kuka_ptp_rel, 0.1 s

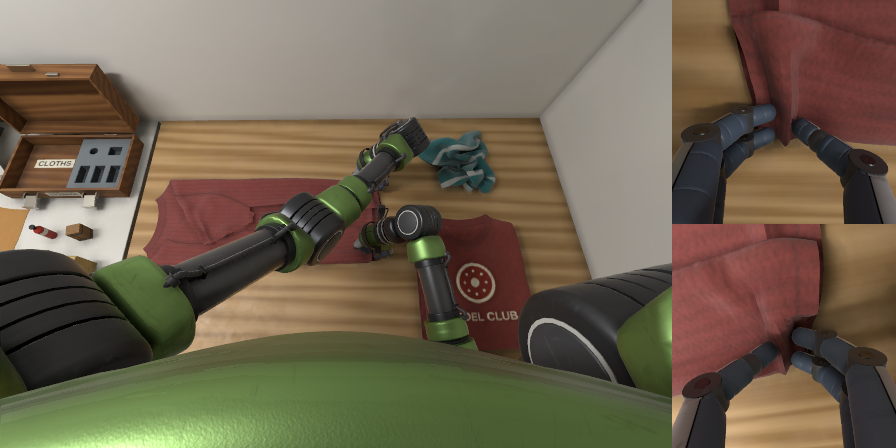R joints -12 -20 120 38 -87 109, 335 -102 21, 0 0 -100, -9 -100 0, 12, tips 0 -14 145, 12 16 147, -12 13 147. L joints -41 39 44 -33 -106 -58, 544 -104 20, 0 -1 -100, 10 100 -1, 14, tips 0 16 145, 12 -16 147, -12 -15 147. Torso joints 646. Base. Head 0 68. Camera 88 -2 827, 38 0 -93, 0 -100 0

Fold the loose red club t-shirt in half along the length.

R: GRIP(0.0)
R: SET_index({index_x 0.0, index_y -2.1, index_z 0.1})
R: SET_middle({middle_x 0.0, middle_y -1.6, middle_z 0.1})
L: GRIP(0.0)
L: SET_thumb({thumb_x 0.0, thumb_y -2.4, thumb_z -0.1})
L: SET_index({index_x 0.0, index_y 2.4, index_z -0.1})
L: SET_middle({middle_x 0.0, middle_y 2.1, middle_z -0.1})
